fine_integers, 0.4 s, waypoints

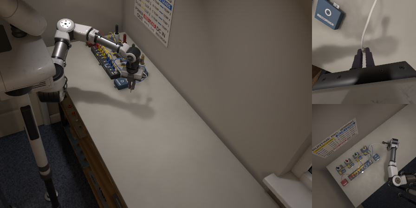R 680 58 969, 3 3 -100, 75 -66 0, 10. Base. Camera 81 -1036 2047, 42 59 -69, 86 -50 10
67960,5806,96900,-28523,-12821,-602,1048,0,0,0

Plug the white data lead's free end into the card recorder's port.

65557,12147,96499,-28828,-8195,-5358,16,-3,1,0
